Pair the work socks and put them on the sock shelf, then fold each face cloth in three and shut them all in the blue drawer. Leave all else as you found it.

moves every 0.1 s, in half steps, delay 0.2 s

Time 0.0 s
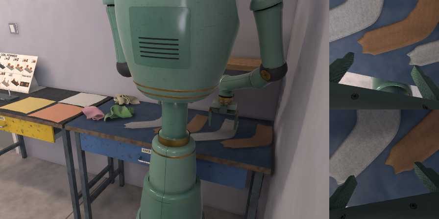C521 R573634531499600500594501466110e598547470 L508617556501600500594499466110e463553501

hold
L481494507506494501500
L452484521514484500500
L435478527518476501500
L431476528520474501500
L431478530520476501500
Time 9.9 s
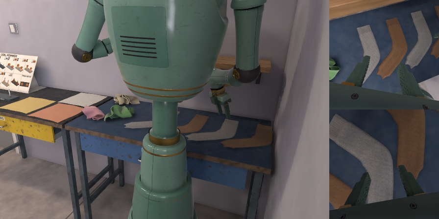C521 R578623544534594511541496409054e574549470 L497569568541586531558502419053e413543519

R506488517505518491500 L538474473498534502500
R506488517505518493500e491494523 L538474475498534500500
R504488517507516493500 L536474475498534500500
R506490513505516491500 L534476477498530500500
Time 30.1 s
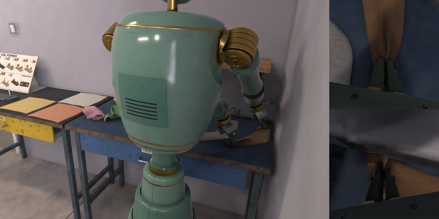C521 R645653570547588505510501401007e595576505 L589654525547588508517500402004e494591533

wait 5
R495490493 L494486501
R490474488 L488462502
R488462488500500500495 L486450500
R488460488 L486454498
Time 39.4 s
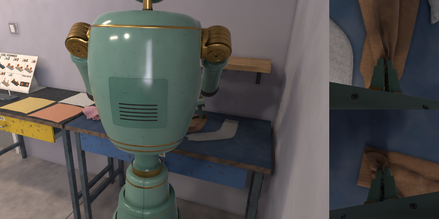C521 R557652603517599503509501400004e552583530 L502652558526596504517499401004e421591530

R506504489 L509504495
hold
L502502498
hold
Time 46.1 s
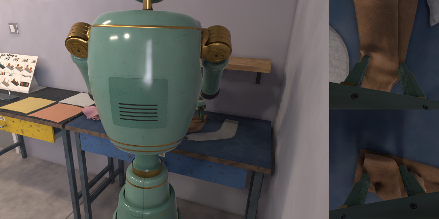C521 R558653600517599503509501400056e553585528 L504653557525597504517499401056e423591530

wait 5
R498500500
hold
hold
hold
R498500500
Le493488517
Le492480529
R498488498504498499494 L498486500500500500495e490478527
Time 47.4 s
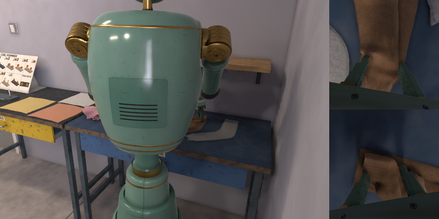C521 R558653601517599503509501400056e553585528 L504653557525597504517499401056e423591530

R499462492511494495500 L498454498e487478522
R508454485513486492500 L505442493500500498500e493484517
R525470483509478491500 L518464488
R535488485503472490500 L526484486500500498500
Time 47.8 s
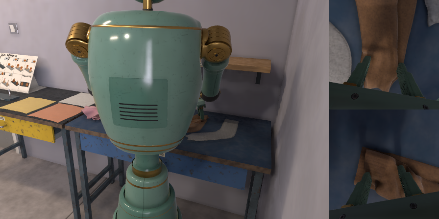C521 R558649600518598507512505401050e554588524 L503649558525597504517500401051e421587536

R538494485501470490500 L528490486
R537492485499470490504 L528490486500500498504
R537490485499470490500e544504474 L528490486
R537492485501470490497 L528490486500500498497
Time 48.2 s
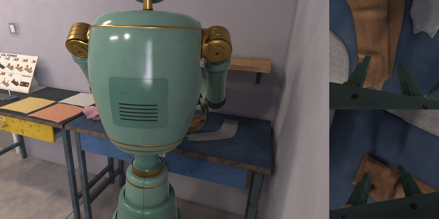C521 R564645597523596516531508405050e560593516 L508644555527596504517500401051e423586537

R537492485501470492500 L528490486501500496500
R535492485501472492500 L526490486
R535492485501472490500 L526488486500500498500
R535492485501472490500 L528488488500500498500
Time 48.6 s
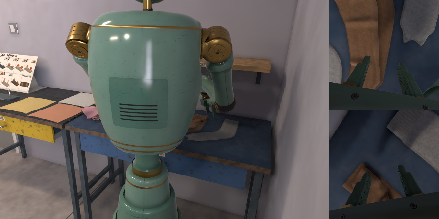C521 R572643593525594522553505415051e569594509 L515642552529596505517500401052e428587536

R537492485501470490500 L530490488500500498500
R538494485501470492500 L535496485501500496500
R538500489503470496500 L541506482
R539506494504470499500 L547514481
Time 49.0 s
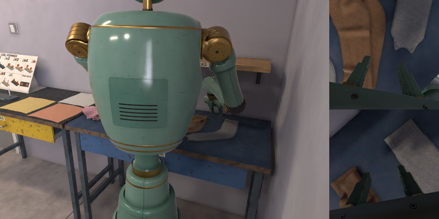C521 R580641590527592529571502430051e579593503 L521639549530595505517500401052e433586536

R539510494504470499500 L549516481500500498500
R539508496505470497500 L547514483501500496500
R539508496505470497500 L545514484
R539508494504470499500 L545514482503500496500
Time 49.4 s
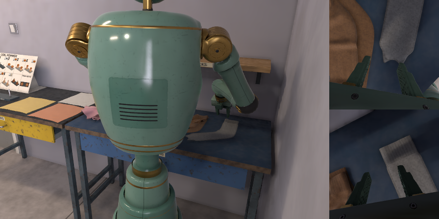C521 R588642588521590537585501448051e589589496 L531642545531595505517499401052e443587533

R541508494504470499500 L549514483
R533506495502476498500 L540512488
R517502496 L519506493
L502500498
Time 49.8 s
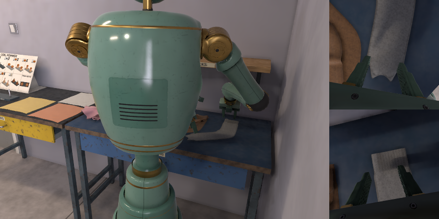C521 R597644587514589544595500469051e597584491 L542645542533594506517500401052e452586529

hold
hold
R500498500 Le497494508
Le497486518
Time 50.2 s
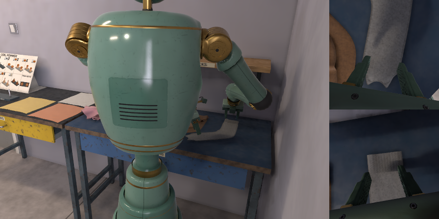C521 R599645586512589545597500474051e599583491 L544646541533594506517500401052e455586528

Le499480524
R498504500 L500504500e501482520
R500516502 L502516500
R499526504502498500500 L506526499498500498500
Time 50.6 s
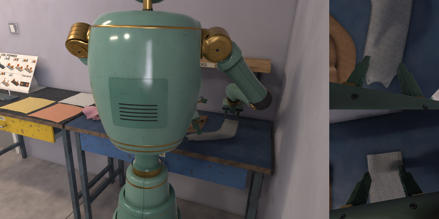C521 R599645587512589544597500474051e599583491 L544646541534594506517500401052e455583531

R497528504 L508528497
R498522502 L507522497
R500510500 L502510498
hold
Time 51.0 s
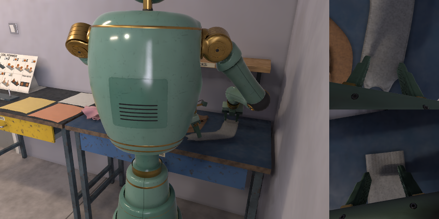C521 R599650587511589545597501475051e597585492 L545651541534594505517499401052e457583530

hold
hold
R500500500 L500500500
R500502500 L500502500
R500502502 L502504500
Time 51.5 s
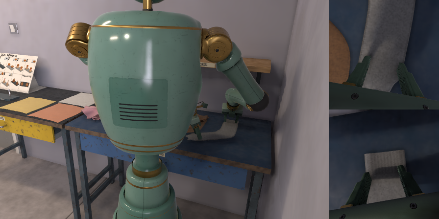C521 R599651587511588545597501475051e596585492 L546653540534594505517499401052e457583529

R500502502 L502504500
R500504502
R500504502 L500504500
R500502502 L502504500
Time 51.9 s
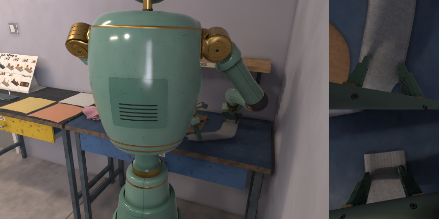C521 R599652588511588545597501475051e596585492 L546654541534594505517499401052e458583529

R502502502 L502504500
R502504502
R502504502
R502504502
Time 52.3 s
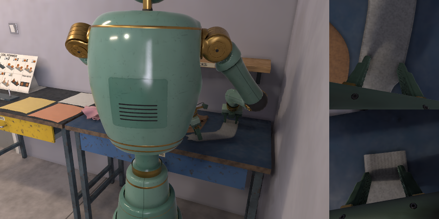C521 R599653588511588545597501475051e595585493 L546654541534594506517499401052e459583529

hold
R500504500500500500490 L500506500500500500490
R500504500500500500490 L500504500500500500490
R502504500500500500490 L500504500500500500493
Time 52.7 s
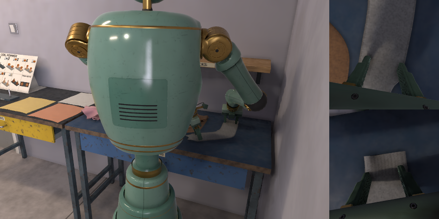C521 R599653588511588545597501475051e595585494 L546654541534594506517500401052e459583529

R502506500500500500496 L500506500
hold
R500504500
R500504500498500500490 L500504500500500502490
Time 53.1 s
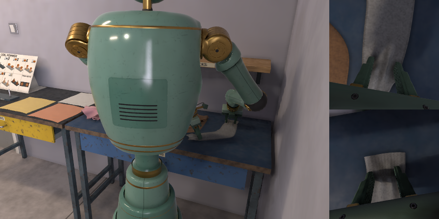C521 R599653589511588546597501475038e595585493 L547654541535594506517500401038e459583528

R500506500498500500490 L500504500498500502490
R500506500500500500496 L498506500498500500497
L500506500500500500500
hold
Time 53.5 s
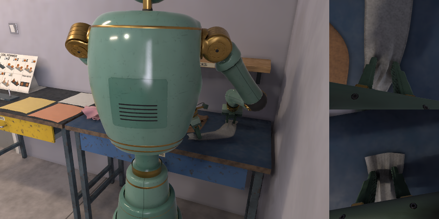C521 R599653589511588545597500475029e595586494 L547654541534594505517499401028e459583528

L498504500
R500506500500500500490 L498504500500500500490
R500506500500500500490 L500506500500500500490
R500506500498500500496 L500506500500500500495
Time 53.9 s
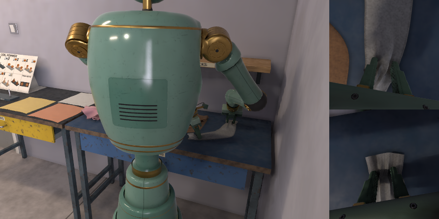C521 R599653589511588546597501475025e595586494 L547654541534594506517500402026e459583528

hold
hold
R502506498
R502506498500500500494 L498504500500500502494
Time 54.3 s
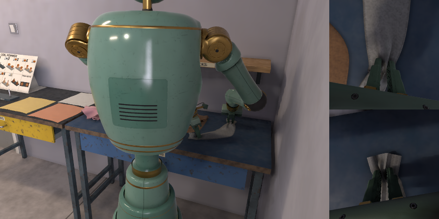C521 R599653589511588545597500475013e595586494 L547654541535594506517500402012e459583528

R502506498500500500494 L498506500500500502494
L500506500
R500506500
hold
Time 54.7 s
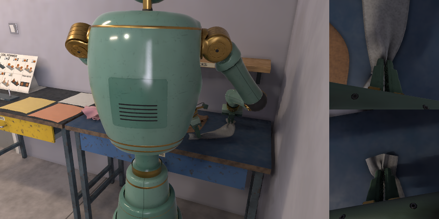C521 R599653589511588546597501475005e595586494 L547654541534594506517500402005e459583528

hold
hold
hold
hold
hold
R500508500
L498504500
R500506500
L500506500
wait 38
R496498499 L494492501
R490488499 L490480503
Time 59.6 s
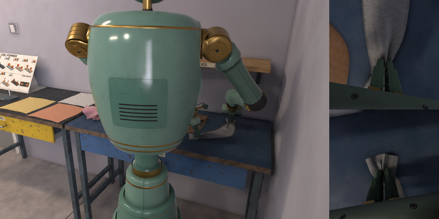C521 R599653589512588546597500475005e595586494 L547654541534594506517500402005e459583528

R488478500 L487472504
R484472500 L484468502
R468460499502502500500 L465458505
R451448503506502499500 L447444506
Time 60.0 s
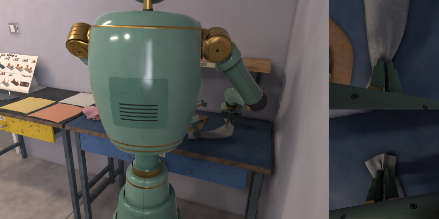C521 R598651589511588545597500475005e596585493 L545650541534594506517500402005e456583530

R443440504508500497500 L436438507
R439438503508500497500 L433438504498500500500
R433440500506498499500 L427440502
R424442497504498499500 L421440501
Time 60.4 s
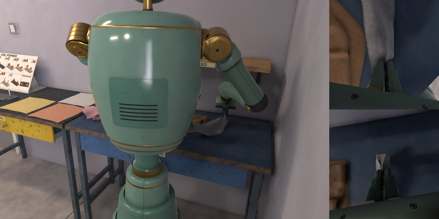C521 R588640589513586549597501474005e596586491 L534639543534594506517500402005e444583537

R416442494504498499500 L419440500e425472532
R412446495504498499500 L417442502e425468530
R412464506502494500500 L416466510499500506500e427474518
R415484518502492500500 L415490518499500508500e428480508
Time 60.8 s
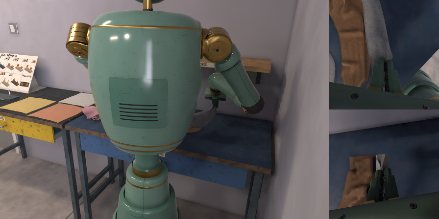C521 R572627589513584553597501475005e591589492 L518625543535594506517499402005e427579543

R416494524502490500500 L414500522497502510500e427482502
R416496524500490500500 L412502522497500510500
R416492524500490500500 L412500524499500510500
R418494525502492498500 L418502525499500508500
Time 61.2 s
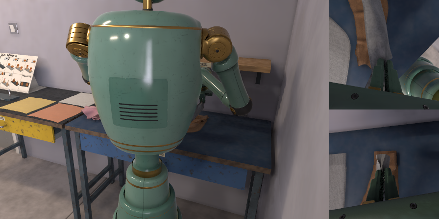C521 R555622591511583555598501479005e581593499 L501621546532595505517500402005e411575546

R436504525 L436510521497500506500
R452512523 L453520517
R460516525500498502500 L463524519
R462516523 L467520517
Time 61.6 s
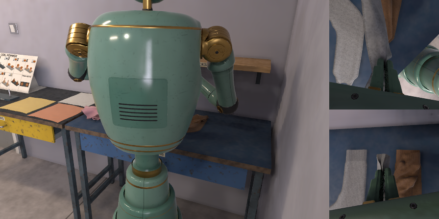C521 R536621597508583556599500486005e570595508 L481621551526596504517499402005e396570543

R476510513 L478512511
L492504503
R500498498502500500500
hold
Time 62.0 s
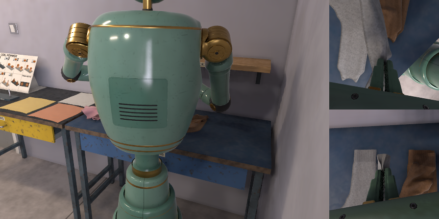C521 R528624602507583556599500486005e563594512 L475626555526597503517499402005e390570540

R500500500
hold
hold
hold
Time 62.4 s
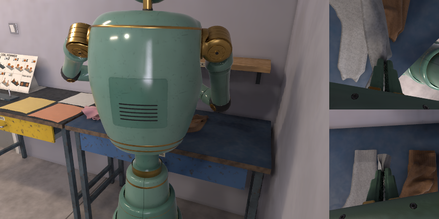C521 R528624602507582556599501486005e564595512 L474626555525597503517499402005e390570540

hold
hold
hold
hold
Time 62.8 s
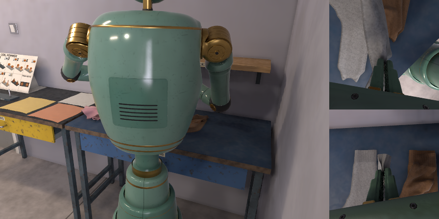C521 R528624602507582556599501486005e564595512 L474626555525597503517499402005e390570540

hold
hold
hold
hold
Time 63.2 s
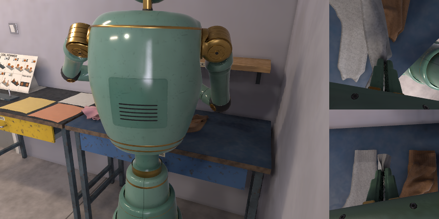C521 R528624602507582556599501486005e564595512 L474626555525597503517499402005e390570540

R500528502e506498503 L506530501
R497556510e503498505 L509558505
R488554527500502500500e486494516 L495556521
R478542539500504500500 L476544537
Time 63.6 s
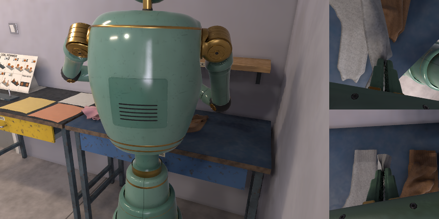C521 R528627602507582556599501486005e564594512 L475628555525597503517499401005e391572539

R471536546 L467538546
R469534548500504500500 L467536546
R467534544502504500500 L468534542502500502500
R466532542502504500500 L464532539501500506500
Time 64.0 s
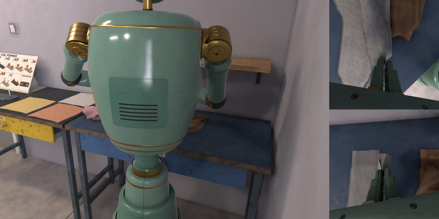C521 R524638610509583556599500484005e558592518 L471639562525597503517498402005e390574537

R466532540500504500500 L462532537501500506500
R468530538500504500500 L467530536501500506500
R476522525 L478524523
R487516508 L491518509
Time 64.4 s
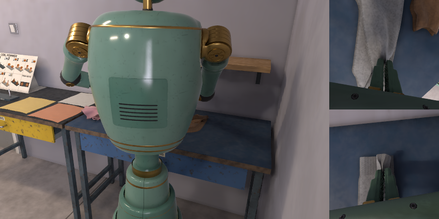C521 R517646620511583555598500481005e546586527 L464647571522597503517499401005e390575536

R492514499 L496514499
R494510499 L496512499
R496506499 L498508502
hold
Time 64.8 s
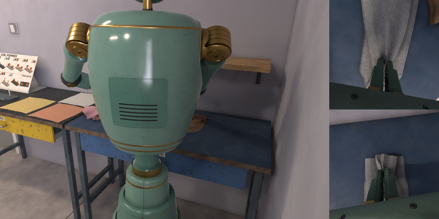C521 R513651623511583555598500480005e539582531 L461652574521598503517500401005e391575536

hold
hold
R500500500500500500522 L500500500500500500522
R500502500
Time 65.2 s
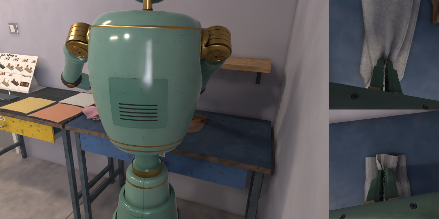C521 R513651623511582555598500480005e538581531 L460653575521598503517500401005e391576536

L500500498
R500500498
hold
hold
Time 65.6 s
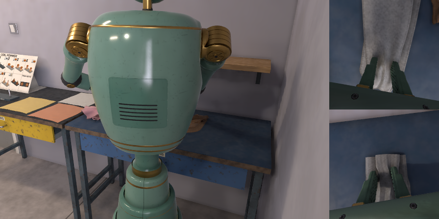C521 R513652623511582555598500480027e538581531 L460653575521598503517500401027e391576536

L500500500
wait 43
R500500500500500500527 L500500498500500500527
hold
hold
L500500500
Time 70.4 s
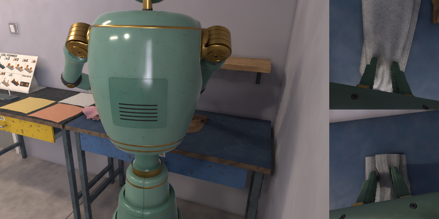C521 R513652623511583555598500480042e538581531 L460653575521598503517500401027e391576536

hold
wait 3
R498466488 L500466500
R497436475500500500515 L502436500500502500515
R509446463500492500500e556534464 L506446499500512502500
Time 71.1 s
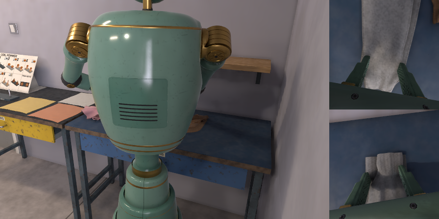C521 R513652623511583555598500480054e537581532 L460653575521598503517500401053e391576536

R519472454498482500500 L512472500499520504500
R523486451496478499500 L514484500499524506500
R523486451494478501500 L512484500501526506500
R521486451494478501500 L510484499501526506500
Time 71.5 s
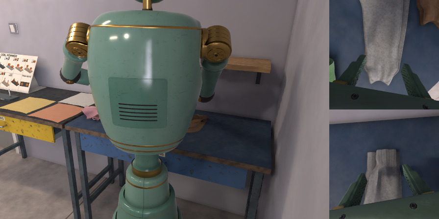C521 R514641615508583556599500486069e549589524 L462643575520598502509500400068e390572539

R521486451496478499500 L512484500501526506500
R521486451496478499500 L512484498499526506500
R521484453494478499500 L512482500499524506500
R523484451494478499500e556496474 L512484500501524506500
